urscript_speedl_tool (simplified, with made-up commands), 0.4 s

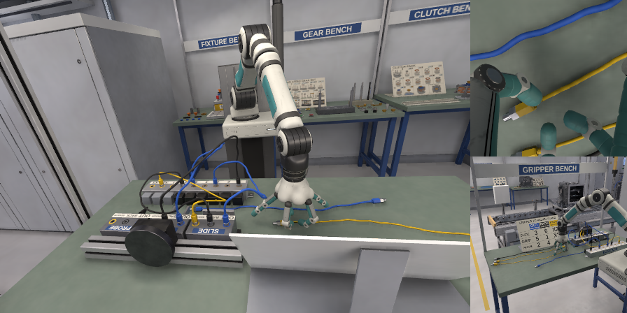R 127 452 504, 0 100 0, 6 0 -100, 33, tips 0 -25 132, 113 -36 129, 15 20 132, -15 20 132, -113 -37 129. Base. Camera 473, -4 41 91, 99 11 0

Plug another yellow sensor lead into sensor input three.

speedl(in_tool([-0.065, -0.018, 0.031, -0.01, 0.01, 0.24]), a=5)
rq_move(206)
set_thumb([0.000, 0.002, 0.000])
set_index([-0.001, 0.001, -0.002])
set_middle([-0.003, -0.003, 0.000])
set_ring([0.003, -0.003, 0.000])
set_little([0.002, -0.001, 0.001])
set_base([0.000, 0.000, 0.000])
